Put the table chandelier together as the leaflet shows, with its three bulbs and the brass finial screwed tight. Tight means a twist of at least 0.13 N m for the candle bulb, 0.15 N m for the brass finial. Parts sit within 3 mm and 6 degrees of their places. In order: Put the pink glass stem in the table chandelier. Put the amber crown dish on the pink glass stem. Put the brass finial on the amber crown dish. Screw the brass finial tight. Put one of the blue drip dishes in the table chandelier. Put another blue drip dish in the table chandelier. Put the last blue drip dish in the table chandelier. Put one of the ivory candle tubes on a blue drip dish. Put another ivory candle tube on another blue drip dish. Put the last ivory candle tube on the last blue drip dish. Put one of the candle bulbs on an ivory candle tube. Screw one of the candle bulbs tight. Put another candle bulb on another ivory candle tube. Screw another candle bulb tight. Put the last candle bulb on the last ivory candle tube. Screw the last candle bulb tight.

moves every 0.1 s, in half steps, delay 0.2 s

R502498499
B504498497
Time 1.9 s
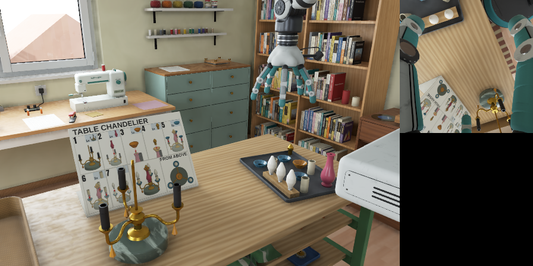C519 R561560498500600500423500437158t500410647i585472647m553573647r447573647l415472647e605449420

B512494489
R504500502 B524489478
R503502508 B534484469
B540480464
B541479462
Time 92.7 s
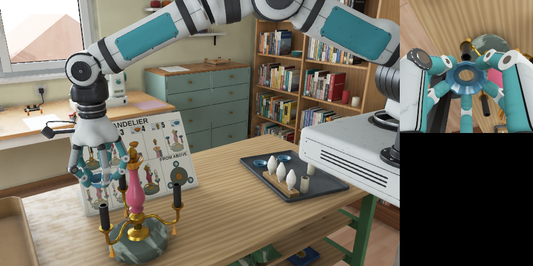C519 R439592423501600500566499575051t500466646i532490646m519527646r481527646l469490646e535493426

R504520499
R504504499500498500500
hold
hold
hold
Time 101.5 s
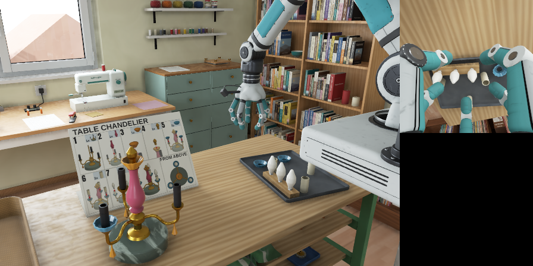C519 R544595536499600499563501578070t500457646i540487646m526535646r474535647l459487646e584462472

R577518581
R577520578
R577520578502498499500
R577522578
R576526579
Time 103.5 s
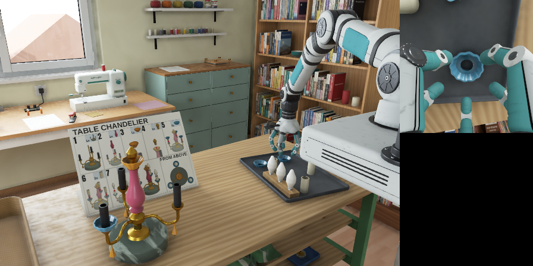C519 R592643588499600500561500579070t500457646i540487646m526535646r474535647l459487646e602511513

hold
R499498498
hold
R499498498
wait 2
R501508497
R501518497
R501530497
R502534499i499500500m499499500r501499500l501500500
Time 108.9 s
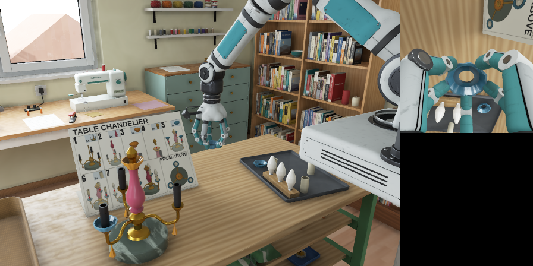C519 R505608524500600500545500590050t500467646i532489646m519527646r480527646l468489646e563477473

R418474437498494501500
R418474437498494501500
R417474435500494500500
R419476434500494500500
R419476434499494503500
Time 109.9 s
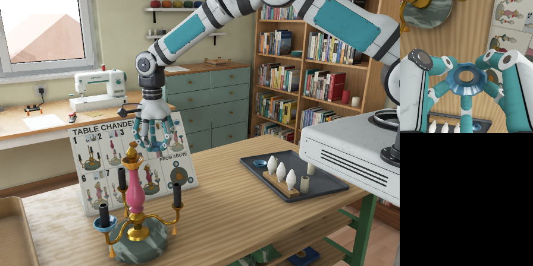C519 R460596489500600500535500594050t500467646i532489646m519527646r480527646l468489646e545486456

R431512445499494503500
R449526457498494501500
R471534476500494500500
R489532491
R499518496
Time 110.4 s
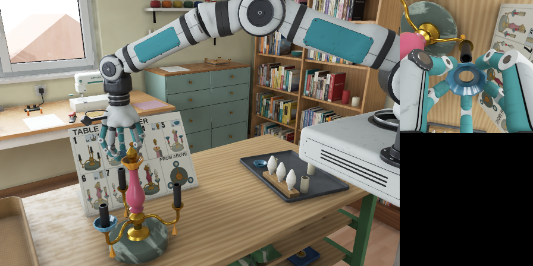C519 R440598474500600500530500595050t500467646i532489646m519527646r480527646l468489646e534502450

R503504498499500503500
hold
hold
hold
hold
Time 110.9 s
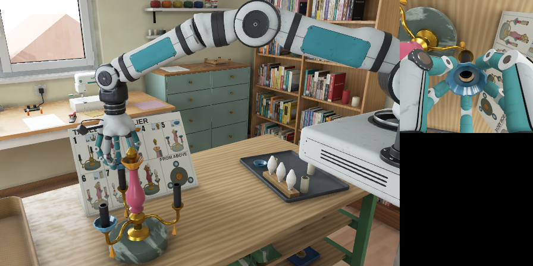C519 R438603473499600500529500596050t500467646i532489646m519527646r480527646l468489646e532506449

R506496498
R507496500
hold
Rt500513495r512480490l519509491
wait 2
R503500498
R503504498
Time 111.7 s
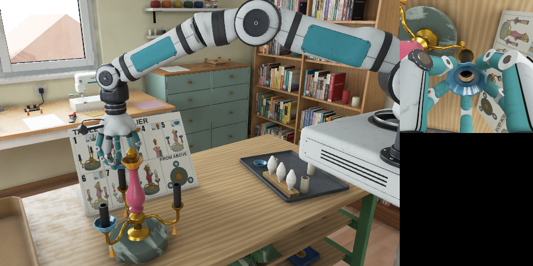C519 R439603473499600500529500596050t500467646i532489646m519527646r480527646l468489646e533505449

R503508498
R504508499
R504508499
R504508499
R502506499
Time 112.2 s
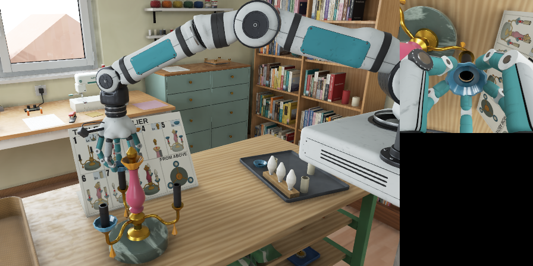C519 R439605473499600500529500596050t500467646i532489646m519527646r480527646l468489646e532506449

R502502499
hold
R504496499
hold
R504502499
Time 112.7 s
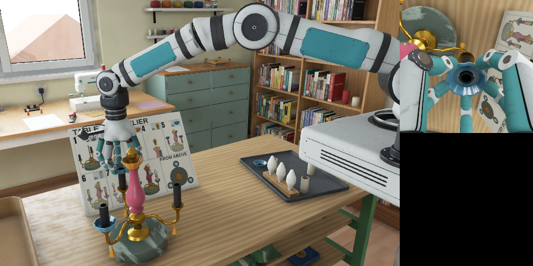C519 R438607473500600500529500596050t500467646i532489646m519527646r480527646l468489646e532508449

R504512499
R503524498
R502534499
R504540499
R504538499
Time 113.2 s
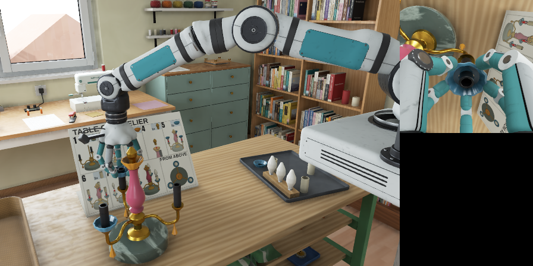C519 R438610473499600500529500596050t500467646i532489646m519527646r480527646l468489646e531509450

R504532499
R503524498
R503514498
R503508498
R503502501t500506498i489504496m494491496r506489495l510505496
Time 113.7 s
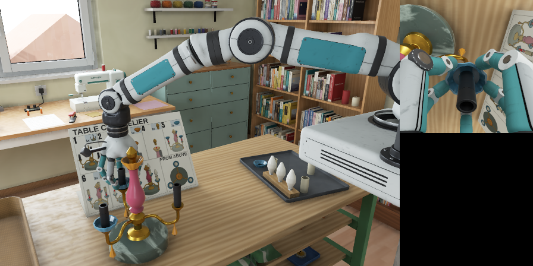C519 R439620473500600500529500596050t500467646i532489646m519527646r480527646l468489646e530515450

R503500501t500499500i499500500m500499500r500499500l501500500
Ri501500500m500501500r500501500l499500500
Rm500501500r500501500
Rt500500499i501500500m500501500
Rt500499500m501501500r499500500l499500500
Rt500496500i504499500m503503500r497503500l496499500
Rt500496500i504499500l496499500
Rr498503500
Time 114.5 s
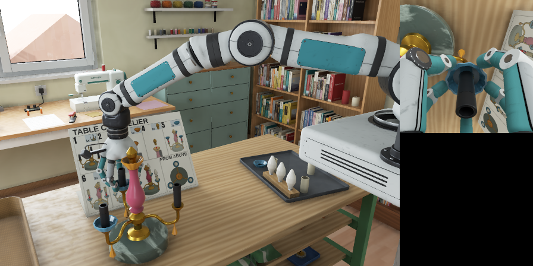C519 R438621473499600500528500596055t500464646i534488646m521529646r479529646l466488646e530516450

Rt500498500r499502500
Rm501501500l499500500
hold
Rr500501500
Rl499500500
hold
R504486499t500497501i503499501m502502501r498502500l497499501
R504468499
R509444503500498500500m501502500
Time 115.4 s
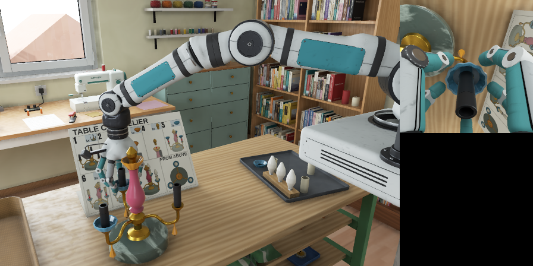C519 R438621473499600500529500596065t500460646i538487646m524533646r476533647l461487646e530516450

R516426509i501500500r500501500l499500500
R532420522500496500500
R554428541500492500500
R573448557500490500500
R584474566500492500500
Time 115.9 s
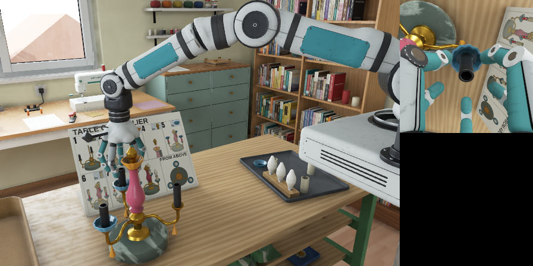C519 R441607475499600500527500596070t500457647i541487647m525535647r475535647l459487647e533504451

R588498569499492498500
R588514569501490497500
R587522567502490499500
R587524567500492500500
R588524569500492500500
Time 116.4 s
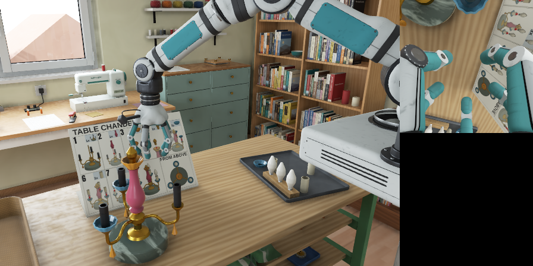C519 R462602493499600500518500598070t500457647i541487647m525535646r475535647l459487647e544488458

R588526569502492499500
R587526567502490499500
R587526567500490500500
R587524567500492500500
R587524567502492499500
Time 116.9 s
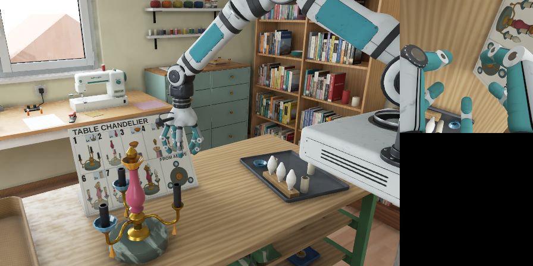C519 R485609511499600500510500599070t500457647i541487647m525535646r475535647l459487647e553483468

R585524568502490499500
R585526568500490500500
R587526567500492500500
R587528567502492499500
R587526567502492499500
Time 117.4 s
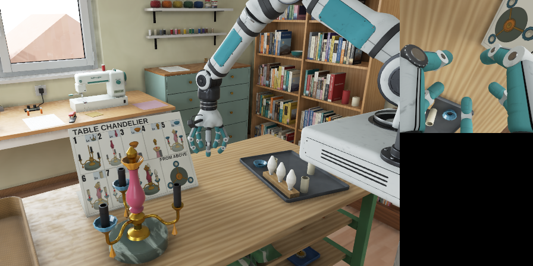C519 R507617529499600500501500600070t500457647i541487647m525535646r475535647l459487647e561483479

R588526569500492500500
R586526570500490500500
R587526567502490499500
R585526568502492499500
R587528567500492500500
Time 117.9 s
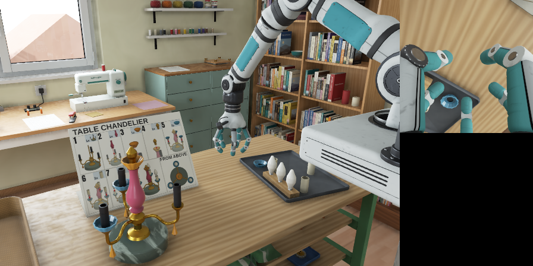C519 R530624548499600499493501600070t500457647i541487647m525535646r475535647l459487647e571488491

R585530565500490500500
R584534566503490501500
R577536559503492501500
R565538550502492499500
R546538536502492499500
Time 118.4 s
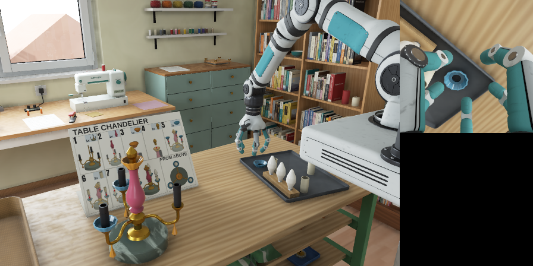C519 R552633566499600499485501599070t500457647i541487647m525535646r475535647l459487647e581496502

R526536521502494499500
R512526507
hold
R502500499
hold
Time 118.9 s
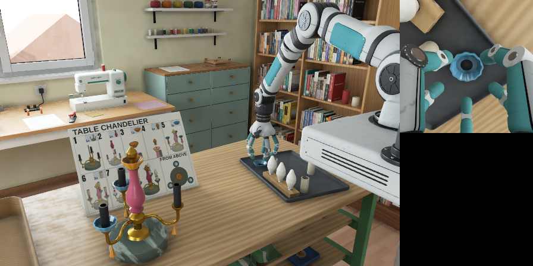C519 R563643575500600500479500598070t500457647i541487647m525535646r475535647l459487647e586506508

hold
hold
hold
R499498498
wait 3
R502508499500496500500
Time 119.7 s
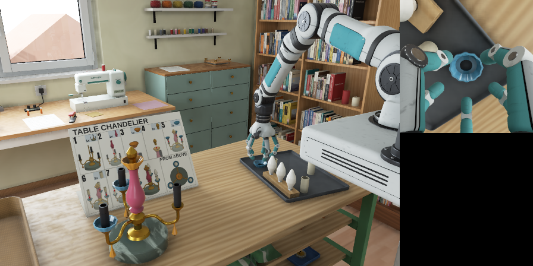C519 R562643575500600500479500598070t500457647i541487647m525535646r475535647l459487647e586506508

R502520499
R501530497500496500500
R502532499501496502500t500502500i498501500m499499500r501498500l502501500
R502528499t500502499i497501499m499498499l503501499
R502520499t500508498i489503497m494491497r506491497l511503497
Rt500501500i498500500m499498500r501499500l502500500
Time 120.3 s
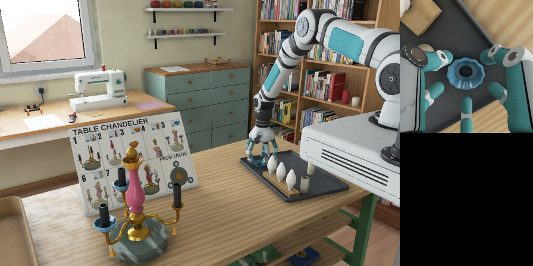C519 R562649575500600500476500597069t500458647i541487647m525535646r475535647l459487647e585511509

R502502499t500504499i494502498m497495499r504495498l506502498
Rt500498501i504499501m502503502r498503501l496499501
Rt500502501i499501501m500500501r501499501l501501501
Rt500503501i498501501m498498501r501498501l502501501
Rt500504501i497501501
Rt500504500i496501500m497496500r502496500l504501500
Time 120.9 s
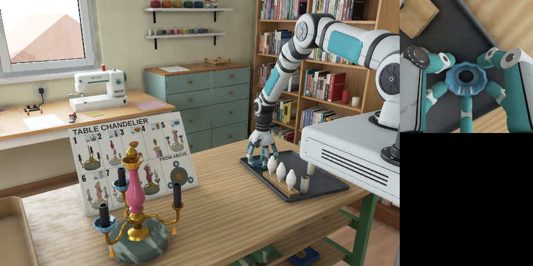C519 R562652575500600500476500597060t500462646i536488646m522531646r478531646l464488646e585513510

Rt500504498i495501498m498497498r503496498l504501498
Rt500510496i487504495m493490495r508489495l513504495
Rt500515493i480506491m488484491r513483491l520506491
Rt500515494i480506491m488483492r513482491
Rt500515494i479506491m488484492l520506492
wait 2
R501478497l519507491
R499456496
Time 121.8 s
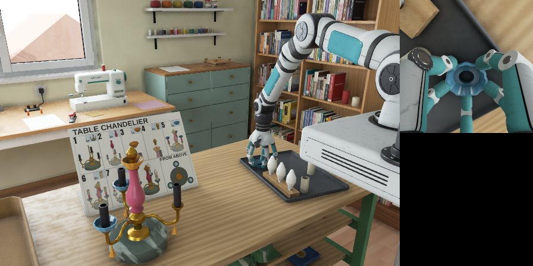C519 R562652575500600500476500597051t500466646i532490646m520527645r480527646l469490646e585513510

R493434486
R485426471
R472422451
R461428435
R452440422
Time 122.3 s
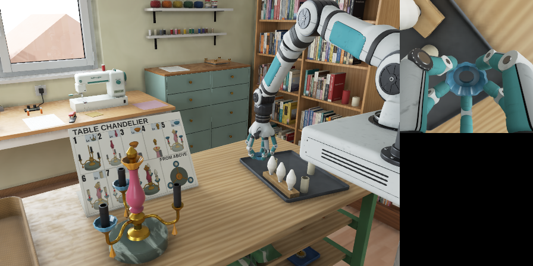C519 R560640572499600501476499597051t500466646i532490646m520527645r480527646l469490646e585502506

R447452415497500499500
R445462412
R444468410
R444472407
R445472409
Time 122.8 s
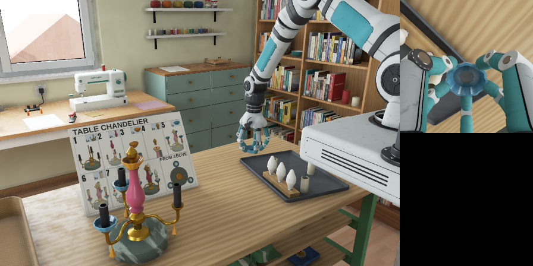C519 R547625552500600500476500597051t500466646i532490646m520527645r480528646l469490646e579484493

R445472409
R445472409
R445472409
R445472409498502501500
R444472410
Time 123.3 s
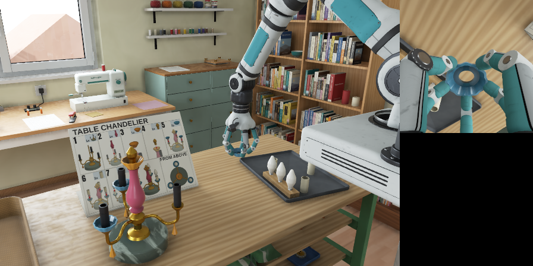C519 R532618527500600500476500597051t500466646i532490646m520527645r480528646l469490646e572474479

R444472410
R445472409
R445472409
R445472409
R445474409
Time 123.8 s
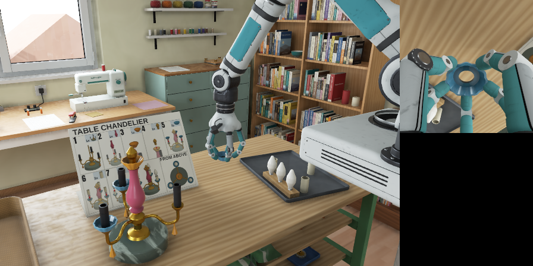C519 R516611503500600500477500597051t500466646i532490646m520527645r480528646l469490646e567468465

R445472409m487484492r514483491
R445472409
R445472409
R445474409
R443476408498502501500
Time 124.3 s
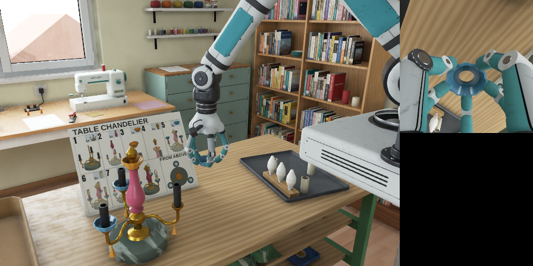C519 R501604479500600500477500597051t500466646i532490646m520527646r480528646l469490646e563465451

R445482409
R452490419
R461502432
R474514455i479506490l520505491
R487520477
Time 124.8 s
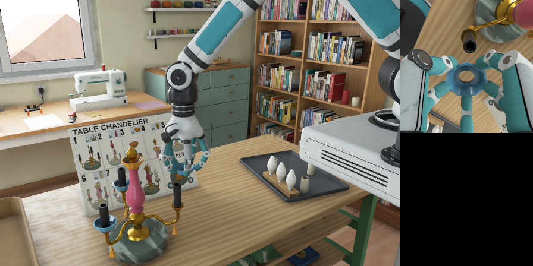C519 R486600455500600500477500597051t500466646i532490646m520527646r481528646l469490646e558466440

R497514492
R501504497
hold
hold
hold
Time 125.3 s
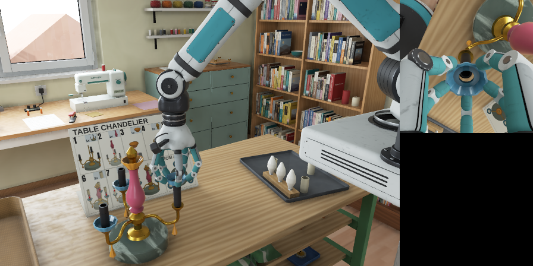C519 R482603449500600500477500597051t500466646i532490646m520527646r481528646l469490646e554469438

hold
R506498501
hold
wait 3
R504502499
R506506501
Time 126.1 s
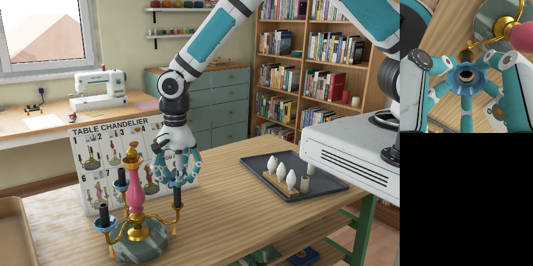C519 R482603449500600499477500597051t500466646i532490646m520527646r481528646l469490646e554469438

R506508501
R503508501
R502510499
R504498499
hold
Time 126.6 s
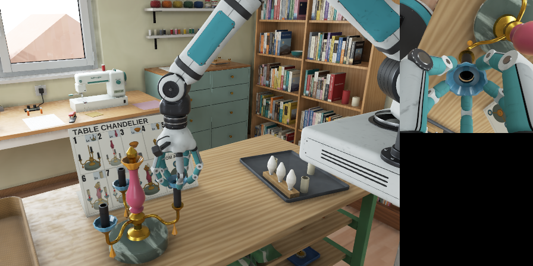C519 R482605449500600499477500597051t500466646i532490646m520527646r480528646l469490646e553469438

R503492501m487485492r513482491l519506492
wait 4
R502496499
hold
hold
R503500498
R503504498i479505491r514483490l519507491
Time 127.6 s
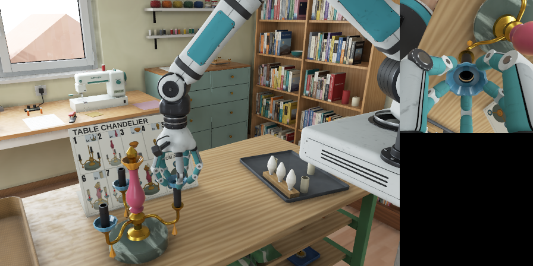C519 R482605449500600499477500597051t500466646i532490646m519527646r480527646l469490646e554469438

R502508499
R503506501
hold
hold
hold
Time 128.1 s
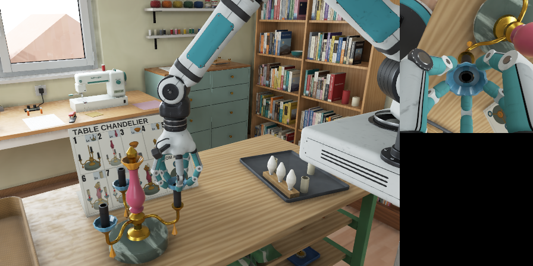C519 R482607449500600499477500597051t500466646i532490646m520527646r480528646l469490646e553470438

R502506499
R502518499
R503530498
R503538498
R502540499
R504538499
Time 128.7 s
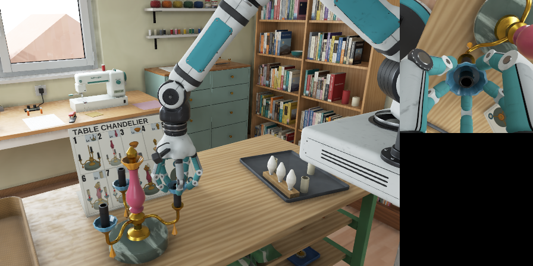C519 R482611449500600499477501597051t500466646i532490646m520527646r480528646l469490646e551472438

R504528499
R503520501
R503512501
R502506499t500511496i484504494m491488495r510486494l515505494
R502500499t500504498i494501498m497496498r504495498l505502498
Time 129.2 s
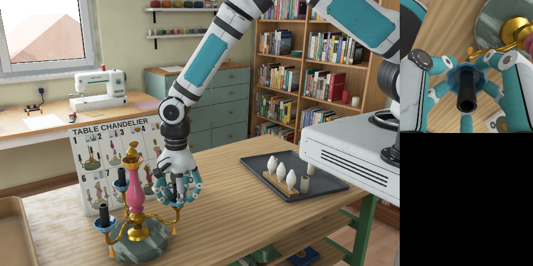C519 R482620449500600499477501597051t500466646i532490646m520527646r480528646l469490646e546478439

Rt500499500i501500500m500501500r500501500l499500500
hold
Rt500499500m500501500r500501500
Ri500500499r499500500l499500500
Rt500497500i502499500m501502500r498502500l497499500
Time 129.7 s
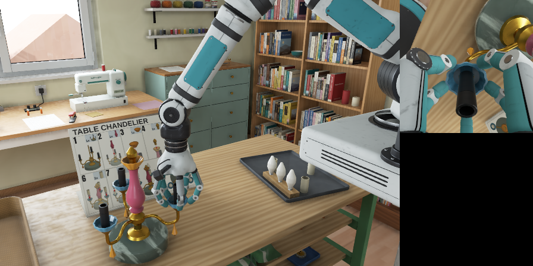C519 R482621449500600500477500597055t500464646i534490646m521528646r479529646l467490646e546478439

Rt500496500i504498500m502503500r497503500l496499500
Rt500497500r498503500
Rt500498500m502502500l497499500
Rm501502500
Rt500499500
hold
Rm501500500
Ri501500500
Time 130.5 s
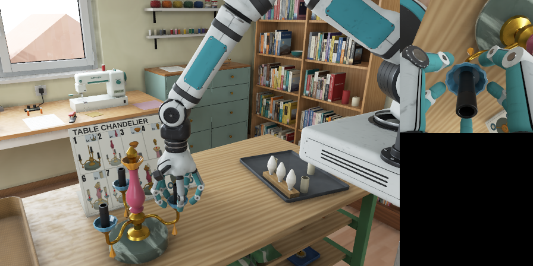C519 R482621449500600499477500597065t500459646i538488646m523533646r476533646l462488646e546478439

R504494499
R504480499
R503460501t500501500i500500501m499500500r500499500
R504436502t500505500i496501500m497497500r503496500l504501500
R510418508t500508500i493502500m495494500r505493500l507502500
R520408518t500510500i490503500m494492500r506492500l510503500
R530408533t500501500i498500500m499499500r501499500l501500500
